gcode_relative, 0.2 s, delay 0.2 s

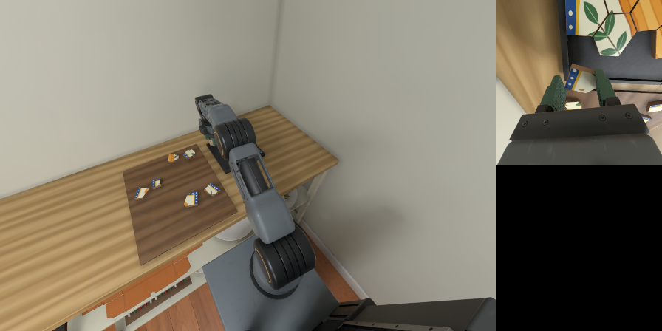R 670 -56 63, 0 0 -100, -96 -26 0, 50. Base. Camera 6 128 646, 56 -33 -76, -51 -86 0

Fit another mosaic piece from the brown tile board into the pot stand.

G91 G1 X1.2 Y-6.6 Z-3.8 A0.1 B0.0 C3.4 S46.4
